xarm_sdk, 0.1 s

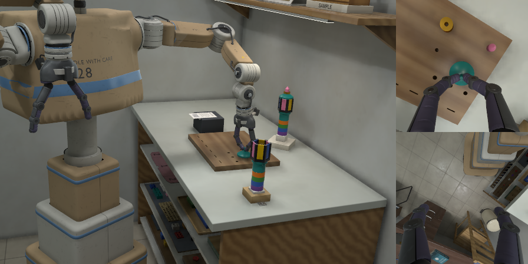R 313 -264 354, 0 0 -100, 0 100 0, 126, tips 0 -74 146, 0 74 147. L 295 546 63, 0 17 -99, 100 0 0, 2, tips 0 9 146, 0 -10 146. Base. Camera 1217 -824 701, -61 72 -34, 75 66 5
right.set_servo_cartesian([312.7, -264.1, 353.7, -180.0, -0.2, 180.0])
right.set_gripper_position(850)
right.move_thumb(0.0, -74.4, 146.1)
right.move_index(0.0, 73.6, 146.7)
left.set_servo_cartesian([295.4, 546.1, 62.6, 179.9, -9.8, 90.0])
left.set_gripper_position(15)
left.move_thumb(0.0, 8.7, 145.8)
left.move_index(0.0, -10.2, 146.0)
base.move(0.0, 0.0, 0.0)

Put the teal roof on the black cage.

right.set_servo_cartesian([312.5, -264.3, 353.7, -179.9, -0.1, 180.0])
left.set_servo_cartesian([295.5, 546.3, 64.2, 179.9, -9.9, 90.0])
left.set_gripper_position(0)
left.move_thumb(0.0, -27.9, 118.1)
left.move_index(0.0, 39.3, 102.3)
